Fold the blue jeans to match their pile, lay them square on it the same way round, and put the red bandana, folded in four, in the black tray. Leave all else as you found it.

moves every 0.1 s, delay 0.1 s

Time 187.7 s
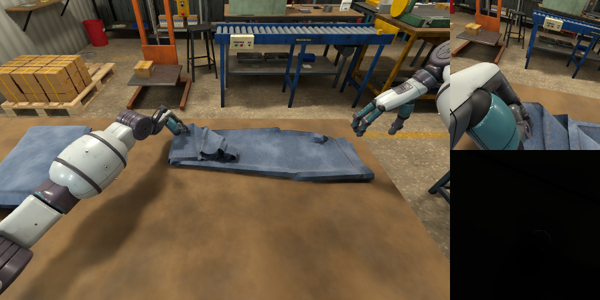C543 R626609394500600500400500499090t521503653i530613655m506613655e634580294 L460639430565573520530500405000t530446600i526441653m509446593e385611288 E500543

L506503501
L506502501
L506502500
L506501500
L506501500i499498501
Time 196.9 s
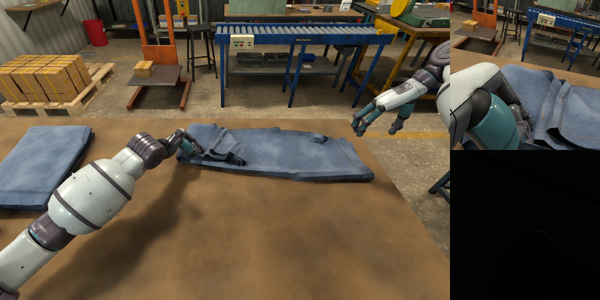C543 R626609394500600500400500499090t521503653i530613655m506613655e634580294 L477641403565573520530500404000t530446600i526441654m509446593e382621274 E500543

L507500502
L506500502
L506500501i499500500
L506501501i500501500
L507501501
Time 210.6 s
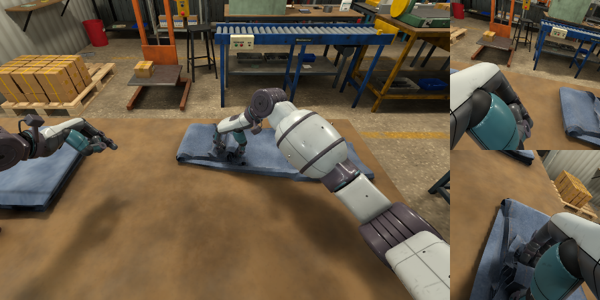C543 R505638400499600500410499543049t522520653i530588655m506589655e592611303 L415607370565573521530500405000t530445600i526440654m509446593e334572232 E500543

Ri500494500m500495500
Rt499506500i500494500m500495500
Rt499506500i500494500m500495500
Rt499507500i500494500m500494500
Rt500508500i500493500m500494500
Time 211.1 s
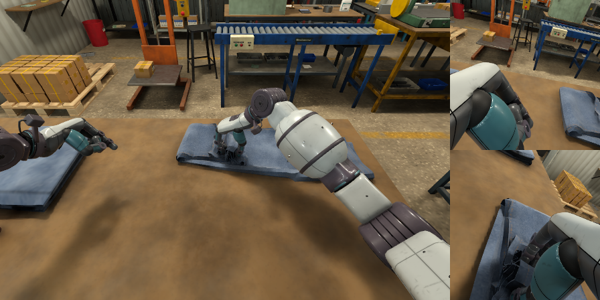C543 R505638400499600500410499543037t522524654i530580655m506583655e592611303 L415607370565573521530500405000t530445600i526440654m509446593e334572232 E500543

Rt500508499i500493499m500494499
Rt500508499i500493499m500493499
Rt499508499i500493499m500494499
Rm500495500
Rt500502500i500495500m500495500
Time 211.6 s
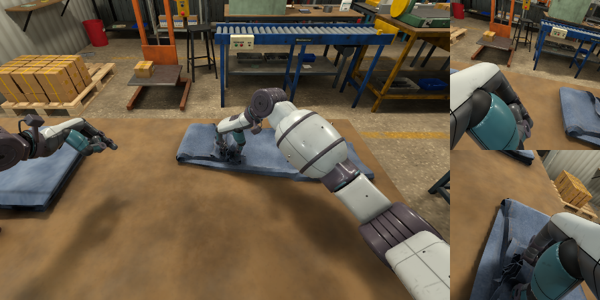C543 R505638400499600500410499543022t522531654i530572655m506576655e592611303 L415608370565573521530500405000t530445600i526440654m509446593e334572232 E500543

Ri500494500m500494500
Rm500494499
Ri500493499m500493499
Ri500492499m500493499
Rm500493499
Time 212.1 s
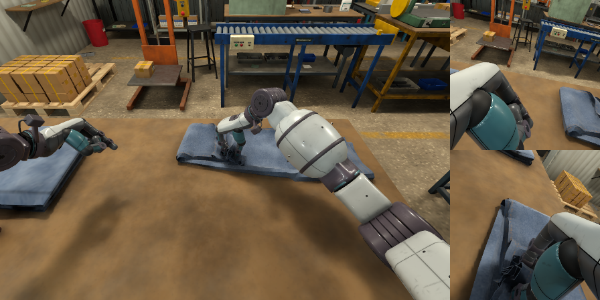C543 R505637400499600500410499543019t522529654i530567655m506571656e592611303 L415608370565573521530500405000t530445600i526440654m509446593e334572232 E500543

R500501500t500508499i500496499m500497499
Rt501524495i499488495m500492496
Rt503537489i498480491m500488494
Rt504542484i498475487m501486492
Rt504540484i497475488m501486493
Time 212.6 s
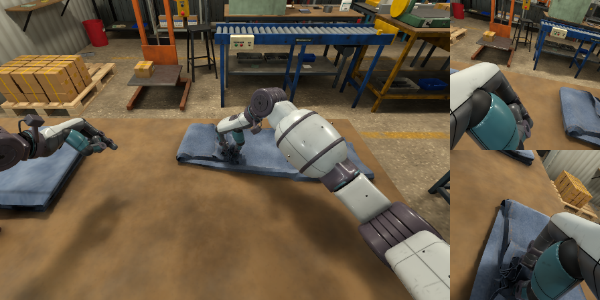C543 R504637400499600500410499543008t522536654i532562655m505567655e592611303 L415608370565573521530500405000t530445600i526440654m509446593e334572232 E500543

hold
Rm501486493
Rt504540484i497474487m501485493
hold
Rm501485493
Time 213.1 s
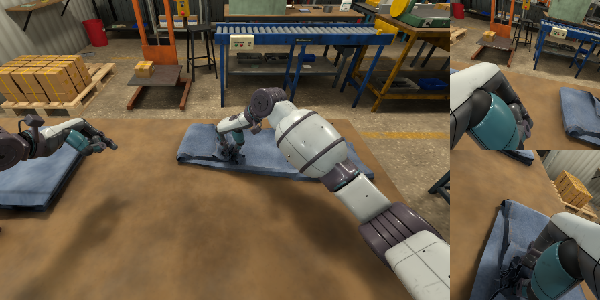C543 R504637400499600500410499543007t522537653i531562655m505566655e592611303 L415607370565573521530500405000t530445600i526440654m509446593e334572232 E500543

Rt504541484m503485493
hold
hold
hold
R501496501499501500500
R501490502498503501500
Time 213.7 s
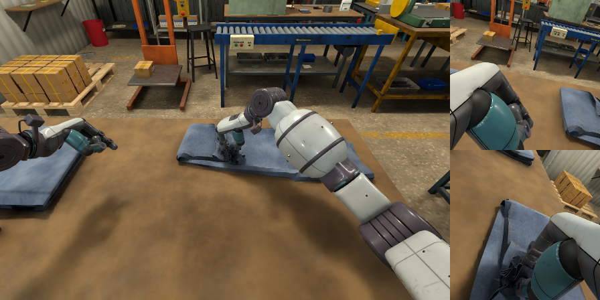C543 R504637400499600500410499543007t522537653i531562655m506565655e592611303 L415608370565573521530500405000t530445600i526440654m509446593e334572232 E500543

R500483504497505502500t504541484
R499479505496506502500m501484492
R498474506495507502500
R498473506494508503500
R497475507493510505500m497485492
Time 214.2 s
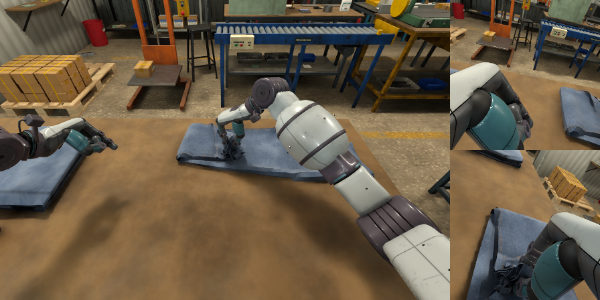C543 R504629402496600494414500551006t522537654i531562655m510565656e590608306 L415607370565573521530500405000t530445600i526440654m509446593e333572232 E500543

R497477507493511507500
R495478508493512508500
R493479508492513507500t505541483
R490480508492513507500
R489481508492513507500
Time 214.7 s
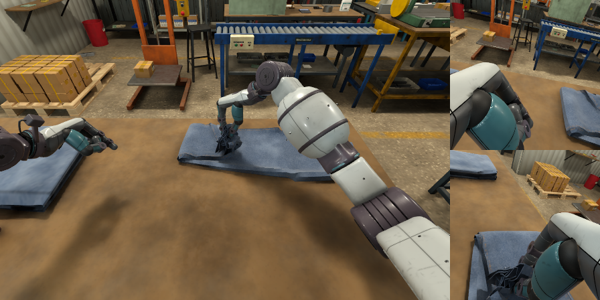C543 R501617405483597483425498567006t520537653i531562655m506565656e587605309 L415608370565573521530500405000t530445600i526440654m509446593e333572232 E500543

R489484507493512507500
R489485507494511507500
R491489506495509506500
R493492505496507504500m501484491
R496496502498504502500t507541484
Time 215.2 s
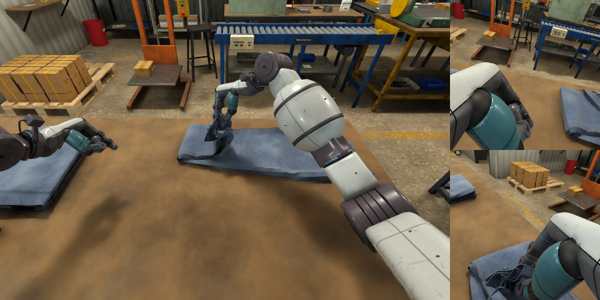C543 R495609408467591476440500580006t519537653i531562655m506565656e582605311 L415608370565573521530500405000t530445600i526440654m509446593e334572232 E500543

hold
hold
R500499500
hold
R498498501500501501500
R496495502499503503500
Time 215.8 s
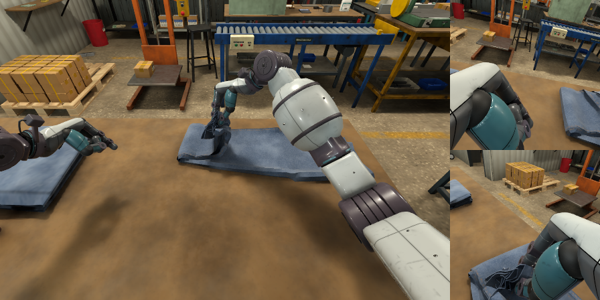C543 R494608409465590475443500582006t519538653i531562655m508566656e581605312 L415608370565573521530500405000t530445600i526440654m509446593e333572232 E500543

R493491503498506505500
R489487504497508507500
R486484505496510509500
R484483506496511510500
R482483505496511511500
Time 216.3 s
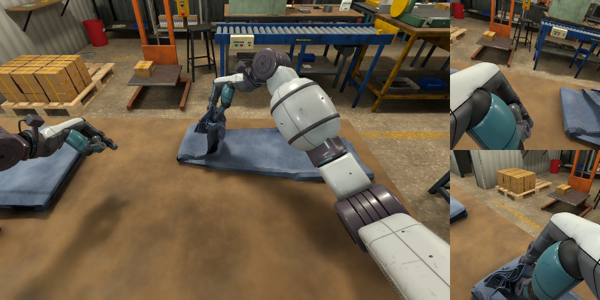C543 R489602411453585476452499588006t519538653i531562655m508566656e578606311 L415608370565573521530500405000t530445600i526440654m509446593e333572232 E500543

R482484505496511511500
R481484505496512511500e493505498
R481484504496512511500e500501499
R481484503496511511500e501502499
R480486503497510511500e497504498
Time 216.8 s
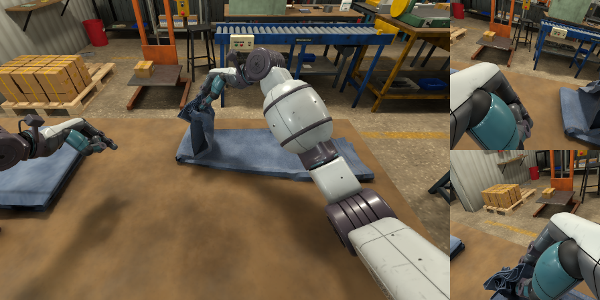C543 R479594413434573481471499596006t518538653i531562655m508566656e574608311 L415608370565573521530500405000t530445600i526440654m509446593e334572232 E500543

R478487503498509511500e498503498
R477486503498508512500e501500499
R477488502499507512500e503500500
R477488502499507513500t508540484e502501500
R476488501499506513500e500500500
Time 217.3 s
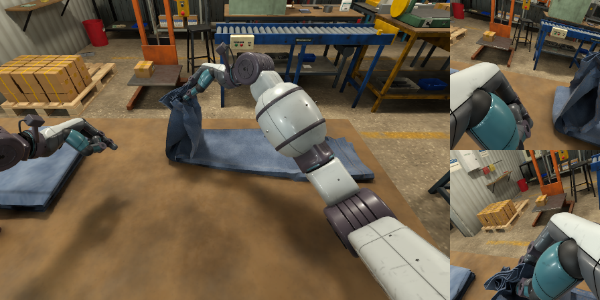C543 R467586415419557488485499599006t518538653i531562655m508567657e574609311 L415608370565573521530500405000t530445600i526440654m509446593e334572232 E500543

R475488501499506513500e497500500
R475490501499506512500e496500500
R475492501499506511500e492503499
R478492500500505510500e487507498
R483494500500504508500
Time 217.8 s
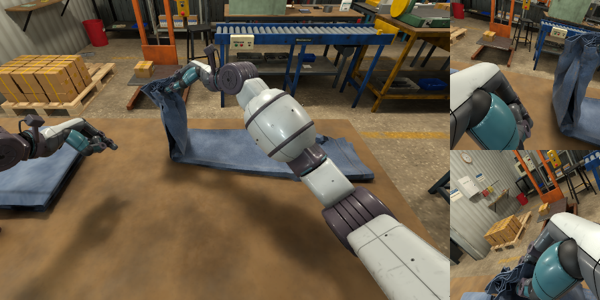C543 R455580416408539496495500600005t518539653i531562655m508567657e572608311 L415608370565573521530500405000t530445600i526440654m509446593e334572232 E500543

R489496500500503505500
hold
R499499500500501501500
hold
hold
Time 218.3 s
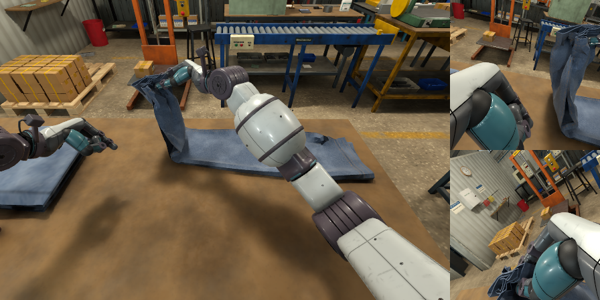C543 R449578416405532500499500600005t517539653i531562655m508567657e568611310 L415608370565573521530500405000t530445600i526440654m509446593e334572232 E500543

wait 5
R504504500500500501500e507500499
R508508500e514500498
R514513500500501502500e516503494
R517514500500500503500e514507491
R520517500499500503500e515510489
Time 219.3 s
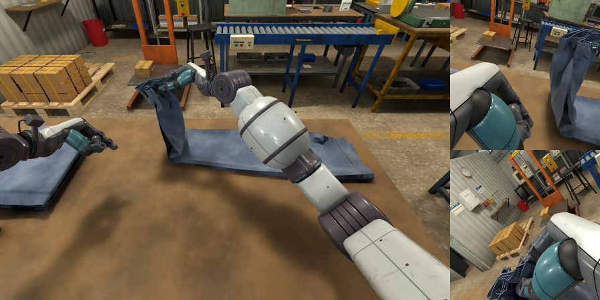C543 R452581416405530500500500600005t518539653i531562655m508567657e572611309 L415608370565573521530500405000t530445600i526440654m509446593e334572232 E500543

R522518500500500503500
R523518499500500502500
R524516499
R524515499
R525516499
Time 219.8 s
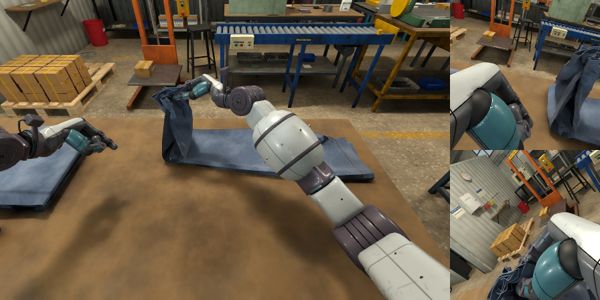C543 R463589416404527500500500600005t518539653i531562655m508567657e580616303 L415607370565573521530500405000t530445600i526440654m509446593e333572232 E500543

R525515499
R525514499
R524515499
R524515500
R524516500
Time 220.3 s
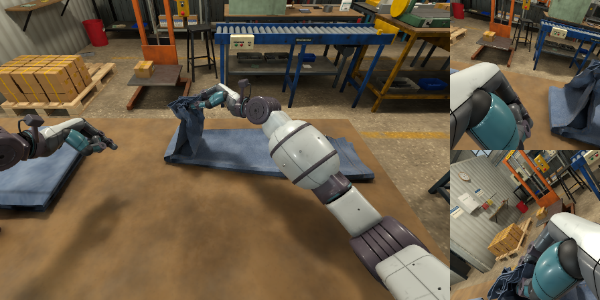C543 R475597416404527500500500600005t518539653i531562655m508567657e588618298 L415607370565573521530500405000t530445600i526440654m509446593e333572232 E500543

R523517499
R523518499e515502490
R522517499
R523518500
R521519499
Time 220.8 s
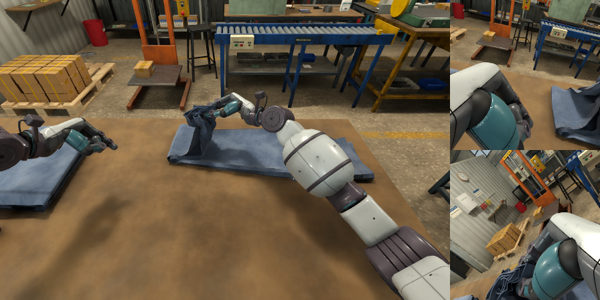C543 R487605416404527500500500600005t518539653i531562655m508567657e596620293 L415608370565573521530500405000t530445600i526440654m509446593e334572232 E500543

R520518500
R518517499
R515515499
R511510500
R506505500
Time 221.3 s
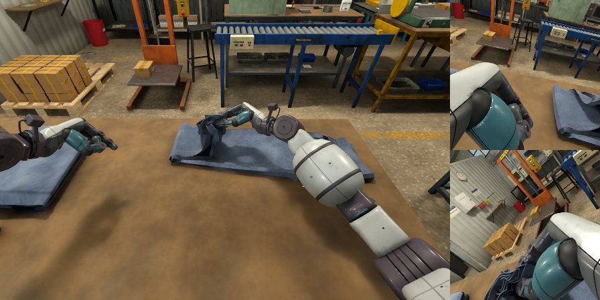C543 R497614415404527500500500600005t518539653i531562655m508567657e599623288 L415608370565573521530500405000t530445600i526440654m509446593e333572232 E500543

hold
hold
hold
hold
hold
R501501501500503500500
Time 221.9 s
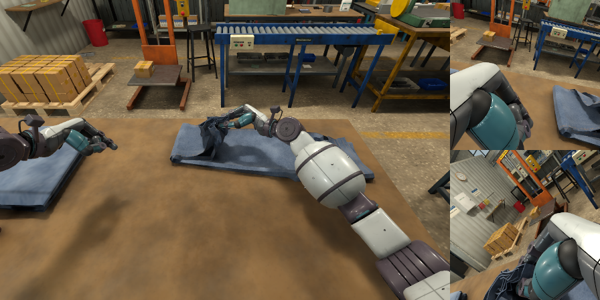C543 R498616415404527500500500600005t518539653i531562655m508567657e600623287 L415608370565573521530500405000t530445600i526440654m509446593e334572232 E500543

R503501501500506499500
R505503500500509499500
R507502500500511499500
R508505500500513499500
R508504501500515498500
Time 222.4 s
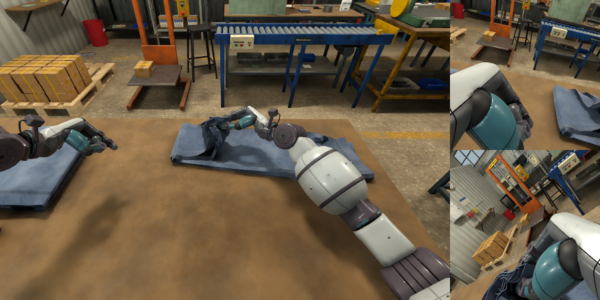C543 R500617416405528512513500599005t517539653i531562655m508567657e601625284 L415608370565573521530500405000t530445600i526440654m509446593e333572232 E500543

R506506501500515498500
R506505501500515498500e471528480
R500502500500500499500
hold
hold
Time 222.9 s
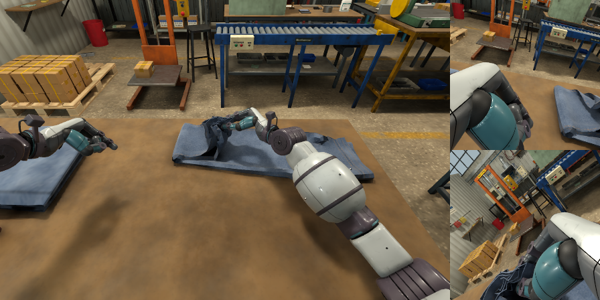C543 R502618417407530521522500598005t517539653i531562655m508567657e599629281 L415608370565573521530500405000t530445600i526440654m509446593e334572232 E500543

hold
R500500500
Re503498501
Re507494503
R501500501e509492504
Re509492503
R501500500
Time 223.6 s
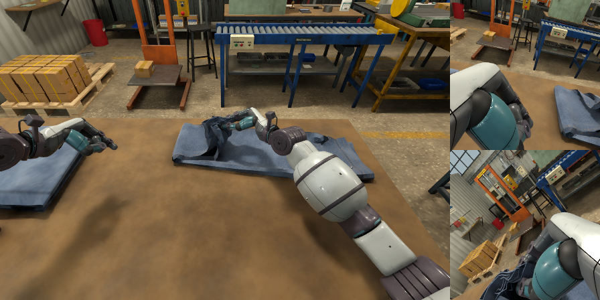C543 R502618417407530521522500598005t517539653i531562655m508567657e602627281 L415608370565573521530500405000t530445600i526440654m509446593e333572232 E500543

hold
hold
hold
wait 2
Re504496502
R500499500e517483507
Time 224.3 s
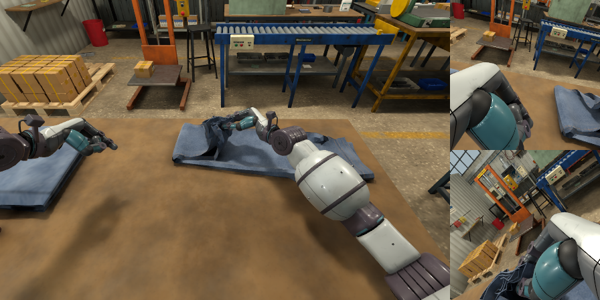C543 R503618417407530521522500598005t517539653i531562655m508567657e603626282 L415608370565573521530500405000t530445600i526440654m509446593e334572232 E500543

Re528471513
Re531465515
Re527466515
Re523466514
R501500500e519468513
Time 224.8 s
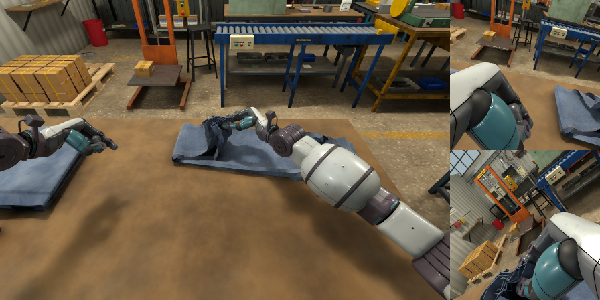C543 R502617417407530521522500598005t517539653i531562655m508567657e614613287 L415607370565573521530500405000t530445600i526440654m509446593e333572232 E500543

Re516470512
Re513473512
Re511475511
R500499500e508477510
Re507478509
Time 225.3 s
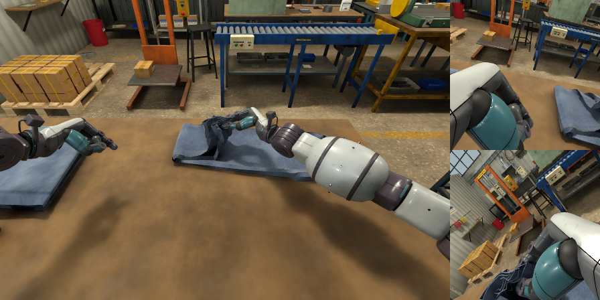C543 R502618417407530521522500598005t517539653i531562655m508567657e622599293 L415607370565573521530500405000t530445600i526440654m509446593e333572232 E500543

Re506480508
Re505482508
Re504482507
Re504482507
Re503483507
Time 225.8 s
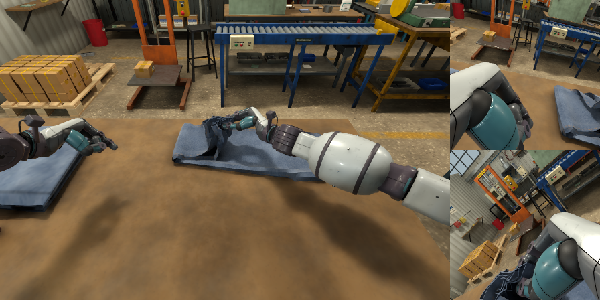C543 R502618417407530521522500598005t517539653i531562655m508567657e624590297 L415608370565573521530500405000t530445600i526440654m509446593e334573232 E500543

R501500500e503484507
Re502483507
R500499500e502483507
Re501485506
hold
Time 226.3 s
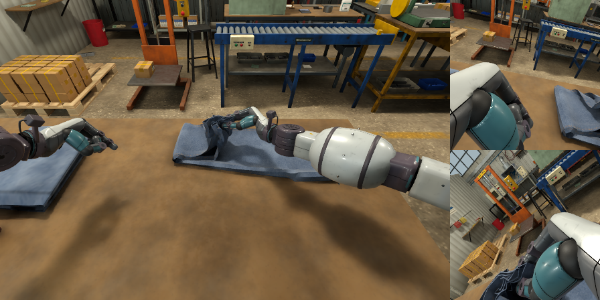C543 R503618417407530521522500598005t517539653i531562655m508567657e626582301 L415608370565573521530500405000t530445600i526440654m509446593e334572232 E500543

hold
hold
hold
R500500500501500500500
hold
hold
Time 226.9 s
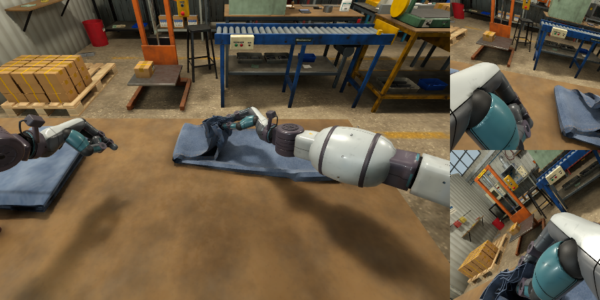C543 R503618417407530521522500598005t517539653i531562655m508567657e626580301 L415608370565573521530500405000t530445600i526440654m509446593e334572232 E500543

hold
hold
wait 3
R501500500500503499500
R501501500500506499500
R502502500500509499500
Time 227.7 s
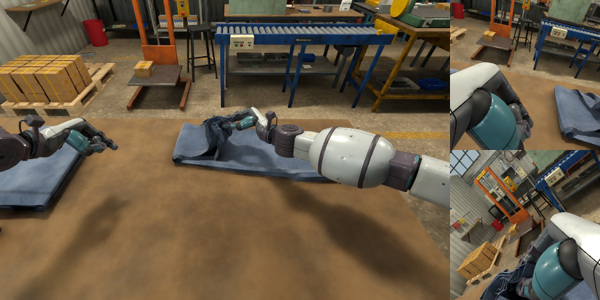C543 R503618417408530523524500597005t517539653i531562655m508567657e626581301 L415608370565573521530500405000t530445600i526440654m509446593e334572232 E500543

R501503499499510498500e499511496
R502503500499512498500
R501504500499513498500e494522494
R502505500500514498500e491527492
R502505500500514497500e488530492
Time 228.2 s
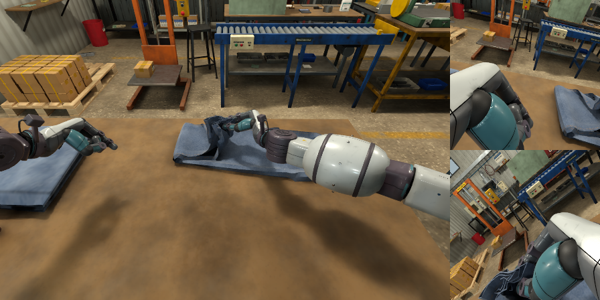C543 R504620418414533540542500591005t517539653i531562655m508567657e625586299 L415607370565573521530500405000t530445600i526440654m509446593e334572232 E500543

R502504500499515497500e485530492
R501505500499515498500e482531493
R501505500499514498500e481530494
R501507500498514497500e481524498
R501506501498514497500e481516502
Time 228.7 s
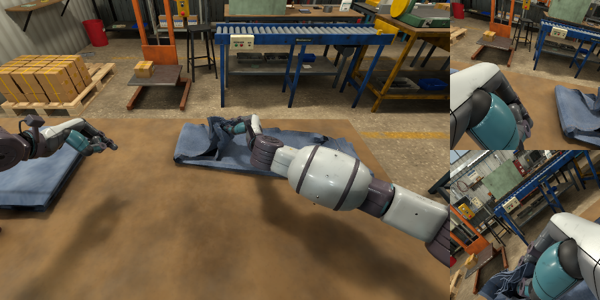C543 R506623419428538558562500578005t516539653i531562655m508567657e618600296 L415608370565573521530500405000t530445600i526440654m509446593e334572232 E500543

R501505501498514497500
R501506501498513497500
R500505500498512497500
R500504501498510498500
R500503501499508499500
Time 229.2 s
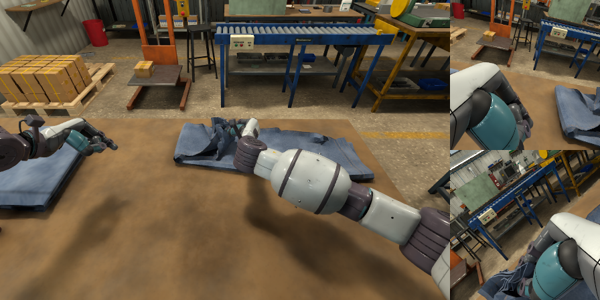C543 R507626419444544570578499563005t516540653i531562655m508568657e609607297 L415608370565573521530500405000t530445600i526440654m509446593e334572232 E500543

R500502501499505499500
R500501500
hold
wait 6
Lt499499503i500497501m500500501
Lt498501519i498480505m499499514
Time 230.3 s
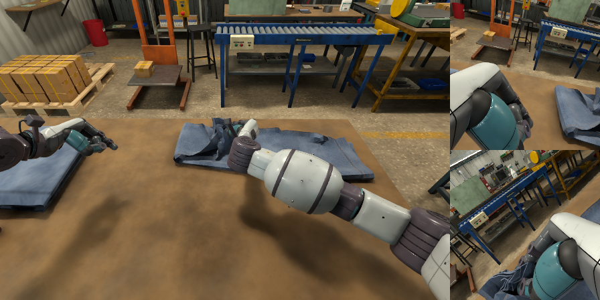C543 R507627420448546572581499559005t516540653i531562655m508568657e605609298 L415608370565573521530500405000t530445600i526440654m509446593e334572232 E500543

Lt495521545i498457505m498485539
Lt493555550i502447501m497449556
Lt494562534i504451497m498434547
Lt497547510i506467494m499446522
Lt499524498m500466504
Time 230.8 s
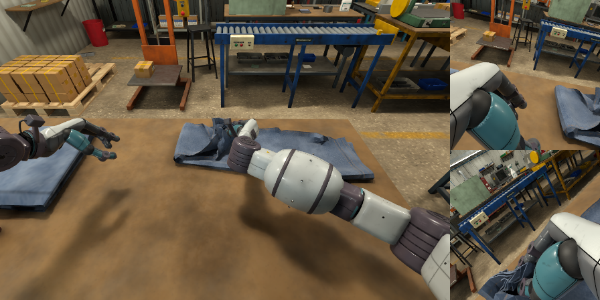C543 R507627420448546572581499559005t516540653i531562655m508568657e605608298 L415608370565573521530500405072t523490654i526389658m506404651e334572232 E500543

hold
hold
hold
hold
L504499504500501501500t499493501i500500499m500503499
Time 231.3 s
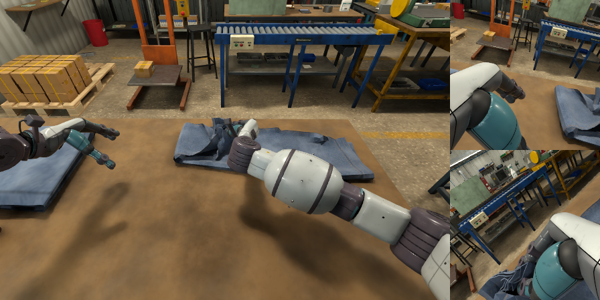C543 R507627420448545572581499559005t516540653i531562655m508568657e605608298 L415608370565573521530500405119t522513652i530375655m505370655e334572232 E500543

L508497509500502503500t499489501i500503499m500506499
L514495515499503505500t500487501i500506499m500509500
L517494519499504506500t500488500i500506498m500510500
L521494522498505507500t500489500i500507499m500511500
L522493523499505508500t500489500i500508500m500511500
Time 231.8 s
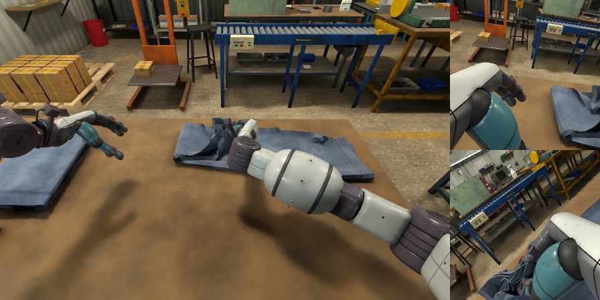C543 R507627420448546572581499559005t516540653i531562655m508568657e605609298 L421606377561578517525501403095t522498653i530383654m506381654e338580240 E500543

L522493524499505509500t500489500i500510500m500511500
L523495523499505509500t500489500i500511500m500511500
L523495523499506508500t500490500i500511500m500512500
L523496522499506508500t500490500i500511500m500512500
L523496522499505508500t500492500i500511500m500512500
